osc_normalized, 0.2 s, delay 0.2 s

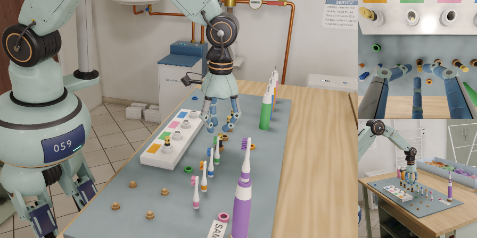R 474 215 87, -1 -1 -100, 17 99 -1, 27, tips 0 -22 147, 19 11 146, -19 11 146. Base. Camera 910 -455 486, -58 69 -43, 76 65 0

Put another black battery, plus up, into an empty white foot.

[0.002, 0.002, 0.000, 0.000, 0.000, 0.000, 0.62, 0.000, 0.000, 0.000, 0.000, 0.000, 0.000, 0.000, 0.000, 0.000, 0.000, 0.000, 0.000]
